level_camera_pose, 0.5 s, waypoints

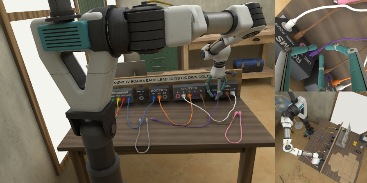R 405 552 1085, 1 99 16, -93 7 -35, 27, tips 0 -21 199, 16 11 199, -17 10 199. Base. Camera 616, -5 40 92, 99 11 0
R601638521501599516407507465027t500500500i500500500m500500500 B500500500

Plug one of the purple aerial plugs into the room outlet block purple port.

R601638521502599514407507463029i505499500
